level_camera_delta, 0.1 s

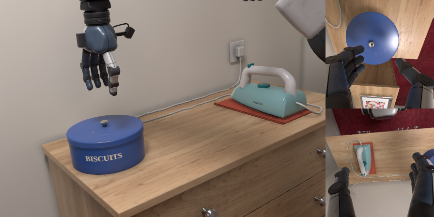R 282 39 1011, 0 100 0, -81 0 -58, 126, tips 0 -75 145, 23 74 147, 0 74 147, -23 74 147. L -160 218 881, -2 100 3, 55 4 -83, 67, tips 0 43 144, 23 -40 146, 0 -41 147, -23 -40 147. Camera 426, -3 31 95, 100 8 0

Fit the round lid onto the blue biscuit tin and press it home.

R500500500 L513475481499500499499t500500500i500500500m500500500r500500500
